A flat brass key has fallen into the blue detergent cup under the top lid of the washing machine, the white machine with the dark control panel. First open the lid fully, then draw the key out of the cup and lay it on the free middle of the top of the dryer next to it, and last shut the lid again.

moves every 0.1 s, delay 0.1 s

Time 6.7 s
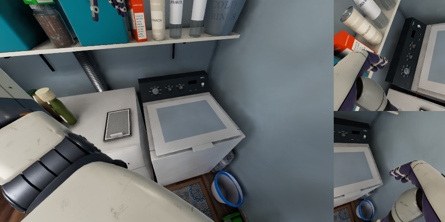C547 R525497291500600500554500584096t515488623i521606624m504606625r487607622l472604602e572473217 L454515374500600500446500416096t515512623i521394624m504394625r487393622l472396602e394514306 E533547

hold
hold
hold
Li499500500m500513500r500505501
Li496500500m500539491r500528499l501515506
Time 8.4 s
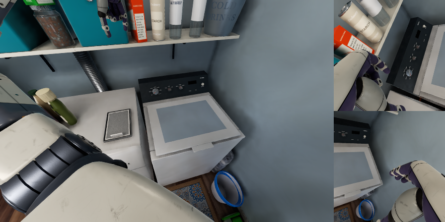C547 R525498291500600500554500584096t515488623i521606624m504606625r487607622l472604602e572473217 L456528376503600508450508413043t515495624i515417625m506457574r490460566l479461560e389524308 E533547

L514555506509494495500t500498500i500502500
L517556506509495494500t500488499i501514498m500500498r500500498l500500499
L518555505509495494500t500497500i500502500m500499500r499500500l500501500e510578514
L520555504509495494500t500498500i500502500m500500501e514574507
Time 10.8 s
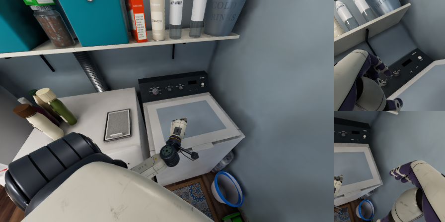C547 R525498291500600500554500584096t515488623i521606624m504606625r487607622l472604602e572473217 L526633345528566570483575436030t515484624i515422625m506457575r490460566l478461560e434636260 E533547

L531533467508505499500e508503502
L531536467507506498500e510503511
L530537468507506499500e511503516
L527539469506506499500e514503513
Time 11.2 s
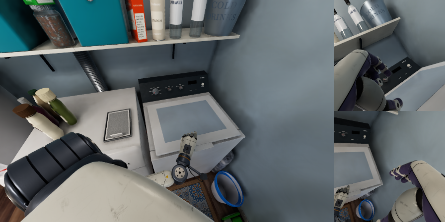C547 R525498291500600500554500584096t515488623i521606624m504606625r487607622l472604602e572473217 L541648329535556575481583447030t515484624i515422625m506457575r490460566l478461560e437637262 E533547

L524539471505507500500e517503506
L520536475504507500500
L515529481503506501500
L509521487502504501500
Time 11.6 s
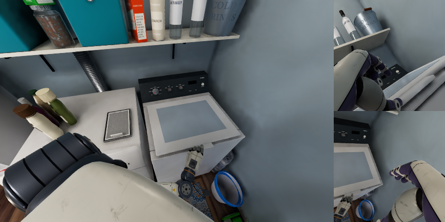C547 R525498291500600500554500584096t515488623i521606624m504606625r487607622l472604602e572473217 L551663318542550575477586455030t515484624i515422625m506457575r490460566l478461560e444638265 E533547

L505513493
L502506497500501500500
hold
hold
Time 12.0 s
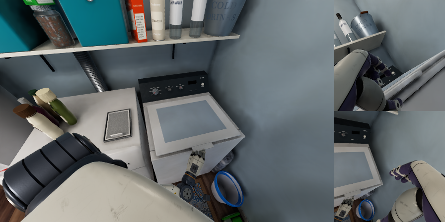C547 R525498291500600500554500584096t515488623i521606624m504606625r487607622l472604602e572473217 L553668315544549575475587457030t515484624i515422625m506457575r490460566l478461560e447639266 E533547

L503502508
L505505516
L507505520
L506504519
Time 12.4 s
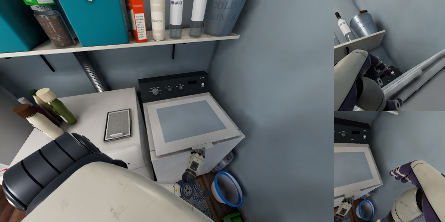C547 R525498291500600500554500584096t515488623i521606624m504606625r487607622l472604602e572473217 L554669318544549575475587457030t515484624i515422625m506457575r490460566l478461560e448639268 E533547

L505502518
L503499516
L502495511
L501492505
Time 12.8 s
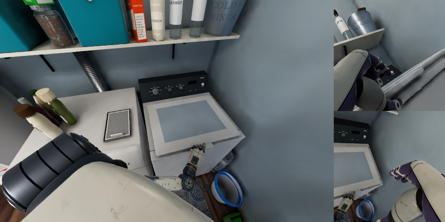C547 R525498291500600500554500584096t515488623i521606624m504606625r487607622l472604602e572473217 L556670326544550575475587457030t515484624i515422625m506457575r490460566l478461560e451639272 E533547

L501489502
L500488500499500500500
L501486500
L501482500500499500500t499493500
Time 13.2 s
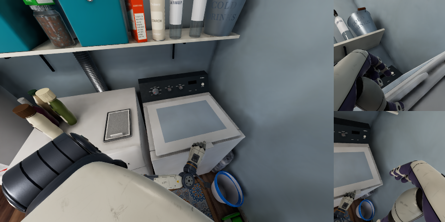C547 R525498291500600500554500584096t515488623i521606624m504606625r487607622l472604602e572473217 L556666327544550574474586457037t516492625i515422625m506457575r490460566l478461560e450639272 E533547

L500478500t499488499
L500474501500499500500t499483499
L499470502499499500500t499479499
L499467504499499501500t498476499
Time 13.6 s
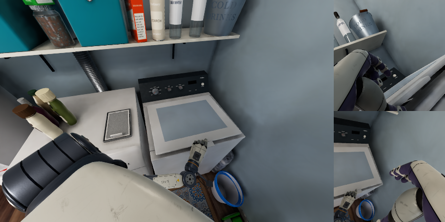C547 R525498291500600500554500584096t515488623i521606624m504606625r487607622l472604602e572473217 L557658327543550575475586456044t516498624i515422625m506457575r490460566l478461560e448639271 E533547

L499462506499498501500t499474498
L500457510t498474498e500500501
L499451514499498500500t498474497e501499513
L499446519499498501500t499475497e503498526
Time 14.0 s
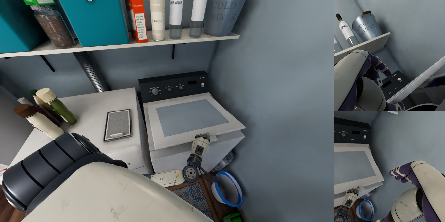C547 R525498291500600500554500584096t515488623i521606624m504606625r487607622l472604602e572473217 L556643330541552575475586454035t516490624i515422625m506457575r490460566l478461560e448639270 E533547

L498443522499497501500t499476497e505496535
L497445524499498501500t499478497e508495537
L497445526499498501500e512495531
L496446527499498501500e517495525
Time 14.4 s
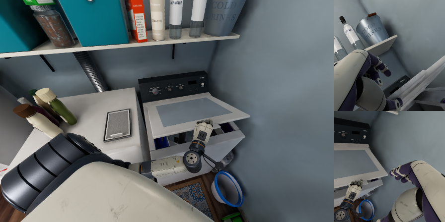C547 R525498291500600500554500584096t515488623i521606624m504606625r487607622l472604602e572473217 L555624336538553575476584452029t515483624i515422625m506457575r490460566l478461560e449637281 E533547

L496446529499497501500e520493525
L496448532499497501500t499482497e522491528
L495450534499498501500t499482497e522489530
L495450536499498500500e522487533
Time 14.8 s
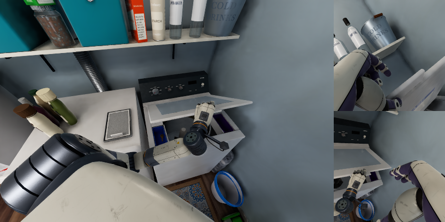C547 R525498291500600500554500584096t515488623i521606624m504606625r487607622l472604602e572473217 L554604347535556575477583449028t514482624i515422625m506457575r490460566l478461560e457635291 E533547

L494453538500497500500t500483497e520483535
L494454540500497500500
L493456542501498500500t501484497
L492459543503498499500
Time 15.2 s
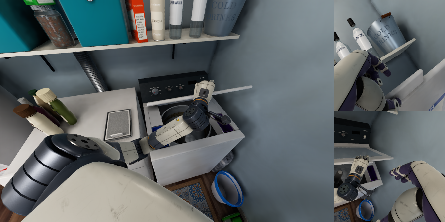C547 R525498291500600500554500584096t515488623i521606624m504606625r487607622l472604602e572473217 L551584361532557576478582447028t513482624i515422625m506457575r490460566l478461560e465629304 E533547

L491461545504497499500t502485497
L490463546504497499500t502486498e508480526
L490466548504498499500t502487498
L490469550504498499500t501488498
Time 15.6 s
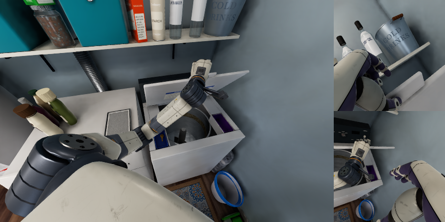C547 R525498291500600500554500584096t515488623i521606624m504606625r487607622l472604602e572473217 L547567380530553579481585450027t515481624i515422625m506457575r490460566l478461560e469621316 E533547

L489471553504497499500t500489498
L488474554504497499500
L488477555504497499500t500490498
L488480556504498498500t500491499
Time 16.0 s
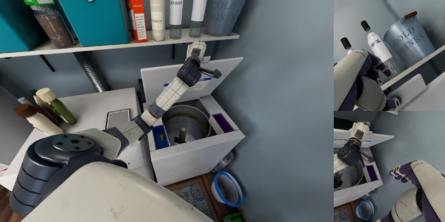C547 R525498291500600500554500584096t515488623i521606624m504606625r487607622l472604602e572473217 L542555400527549583484587454026t516480624i515422625m506457575r490460566l478461560e469612326 E533547

L487483557504498498500t499492499e496476520
L487486558504497499500t499494499e497476519
L486489559504497499500
L486492559504497499500t499496499
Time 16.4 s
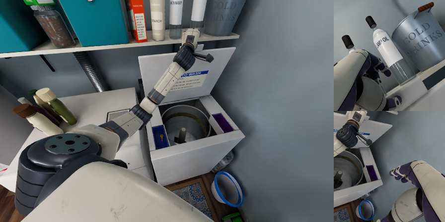C547 R525497291500600500554500584096t515488623i521606624m504606625r487607622l472604602e572473217 L538547422525544586488590458025t516479624i515422625m506457575r490460566l478461560e469602334 E533547

L487496557504498499500t498497499
L488498553503498499500t498498500
L490500545503498499500t498499500
L493501535t498500500
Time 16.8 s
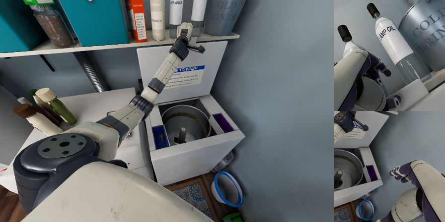C547 R525497291500600500554500584096t515488623i521606624m504606625r487607622l472604602e572473217 L532545444523540589490592461025t515479624i515422625m506457575r490460566l478461560e471593339 E533547

L495502524502499500500t499501500
L497501514t500502500
L499501506t500502500
Lt500503501
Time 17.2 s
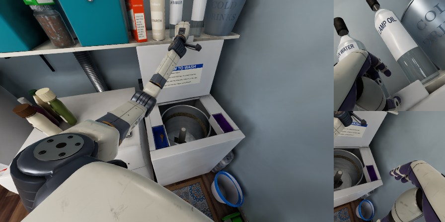C547 R525497291500600500554500584096t515488623i521606624m504606625r487607622l472604602e572473217 L531545453522538590491592463026t514480624i515422625m506457575r490460566l478461560e474587341 E533547

L499501501t500503501
Lt500503501
hold
hold
Lt500501500
L500500502
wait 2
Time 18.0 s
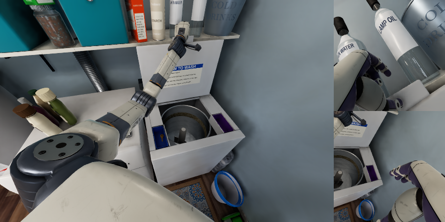C547 R525497291500600500554500584096t515488623i521606624m504606625r487607622l472604602e572473217 L530545453522538590491593463030t515484625i515422625m506457575r490460566l478461560e475587341 E533547

Lt499500499
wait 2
L497503489t500501499i500499500
L495507477499499500500t500501500
L492513465495499500500e478526491
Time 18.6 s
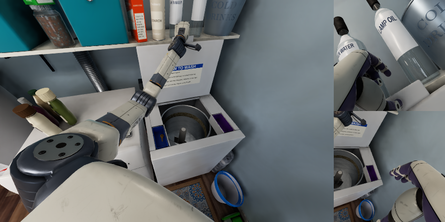C547 R525497291500600500554500584096t515488623i521606624m504606625r487607622l472604602e572473217 L530545452522538590491593463031t515485624i515422625m506457575r490460566l478461560e474588340 E533547

L489517459491498500500t500500501e475526490
L487523455489498500500e476526488
L486527455488498500500
L485530457487497500500
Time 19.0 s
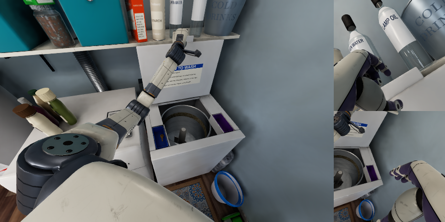C547 R525498291500600500554500584096t515488623i521606624m504606625r487607622l472604602e572473217 L526553436520547586492588454032t515486624i515421625m506457575r490460566l478461560e465599336 E533547

L485532458487497501500
L485533460487497501500
L484534462487498501500
L483535463487498500500e484519482
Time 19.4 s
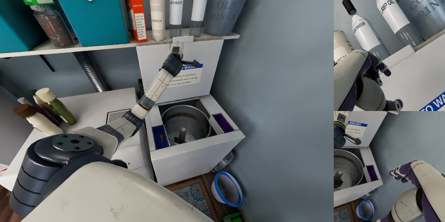C547 R525498291500600500554500584096t515488623i521606624m504606625r487607622l472604602e572473217 L520566418517561578494579439032t515486625i515421625m506457575r490460566l478461560e458610328 E533547

L483536463487497500500e484519481
L483537465487497501500
L483539466487497501500
L483539467487497501500
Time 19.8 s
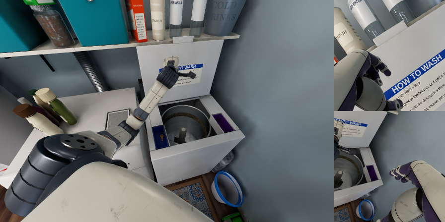C547 R525498291500600500554500584096t515488623i521606624m504606625r487607622l472604602e572473217 L513581402514574566496567426032t515486625i515421625m506457575r490460566l478461560e452618320 E533547

L483540467487497500500
L483541468487497500500
L484542469488497500500e484514473
L484542471488497501500
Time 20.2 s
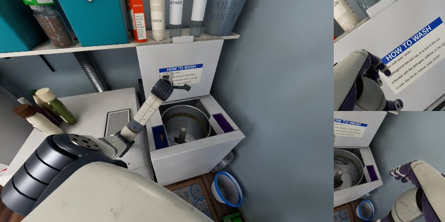C547 R525498291500600500554500584096t515488623i521606624m504606625r487607622l472604602e572473217 L506597388512584553498554416032t515486625i515421625m506457575r490460566l478461560e446626309 E533547

L483543472487497501500
L484544472487498501500
L485544473487498500500
L485545474488497500500
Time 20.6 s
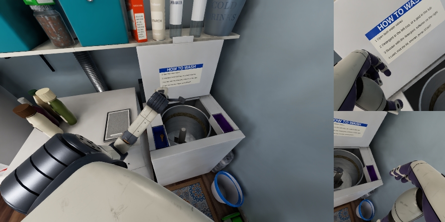C547 R525498291500600500554500584096t515488623i521606624m504606625r487607622l472604602e572473217 L499615376509592538501538408032t515486625i515421625m506457575r490460566l478461560e439631297 E533547

L485546475488497501500e484506470
L486547477488497501500e484504471
L486547479488498500500
L488549481487498500500
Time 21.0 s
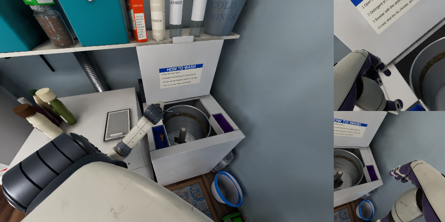C547 R525498291500600500554500584096t515488623i521606624m504606625r487607622l472604602e572473217 L493635365508597522505522403032t515486625i515421625m506457575r490460566l478461560e433634284 E533547

L489550483488497501500
L491549487489497501500
L493546490490498500500
L496536494494499500500e496500491
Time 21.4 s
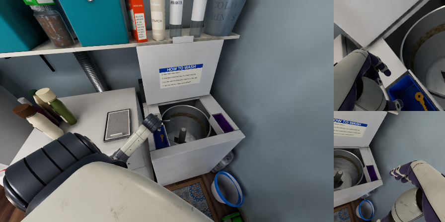C547 R525498291500600500554500584096t515488623i521606624m504606625r487607622l472604602e572473217 L488655357507600506508505400032t515486625i515421625m506457575r490460566l478461560e430635274 E533547

L498525497
L499512499
L500504500
hold
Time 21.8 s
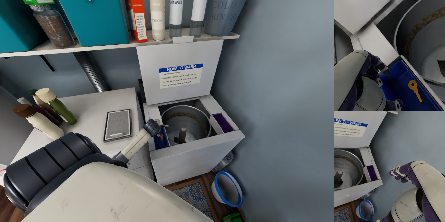C547 R525498291500600500554500584096t515488623i521606624m504606625r487607622l472604602e572473217 L487666355507600501509500400032t515486625i515421625m506457575r490460566l478461560e429634271 E533547

hold
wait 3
L501499500
hold
hold
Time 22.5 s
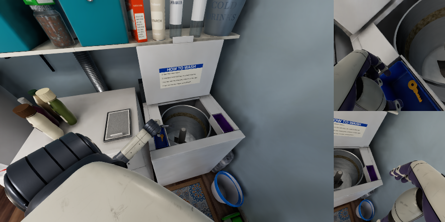C547 R525498291500600500554500584096t515488623i521606624m504606625r487607622l472604602e572473217 L487666355507600501509500400032t515486625i515421625m506457575r490460566l478461560e429635271 E533547

hold
L502509500
L504519500501499500500
L507527501501498500500
L508529501501498500500
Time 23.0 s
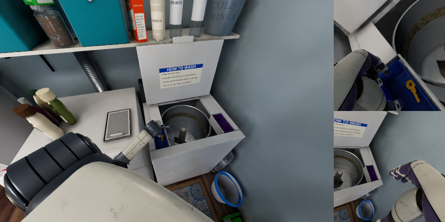C547 R525498291500600500554500584096t515488623i521606624m504606625r487607622l472604602e572473217 L488668355507600501509500400032t515486625i515421625m506457575r490460566l478461560e430635270 E533547

L507529502
L506527501501500500500
L505523501501500500500
L504518501
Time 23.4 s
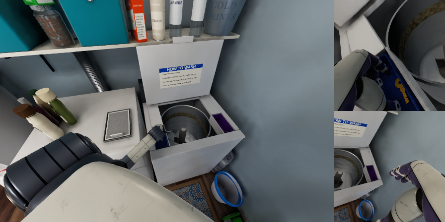C547 R525498291500600500554500584096t515488623i521606624m504606625r487607622l472604602e572473217 L491681356507600502512501401032t515486625i515421625m506457575r490460566l478461560e434636268 E533547

L502512501
L501507500
L501504500
hold
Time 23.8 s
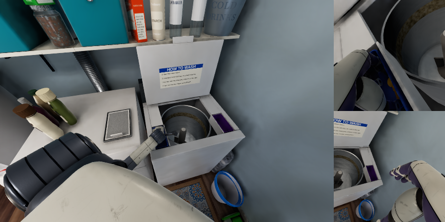C547 R525498291500600500554500584096t515488623i521606624m504606625r487607622l472604602e572473217 L492687356507600503512502401032t515486625i515421625m506457575r490460566l478461560e436637268 E533547

hold
hold
Lt500495500i500505500
hold
L499500500t500495500
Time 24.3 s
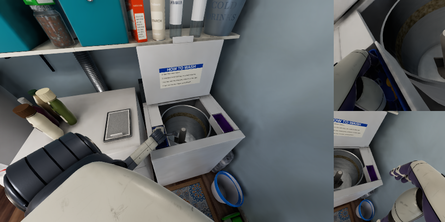C547 R525498291500600500554500584096t515488623i521606624m504606625r487607622l472604602e572473217 L492687356507600503512502401028t515483625i515424625m506457575r490460566l478461560e436637268 E533547

Lt500495500i500504500
Lt500495500i500504500
Lt500495500i500504500
Lt500495500i500504500
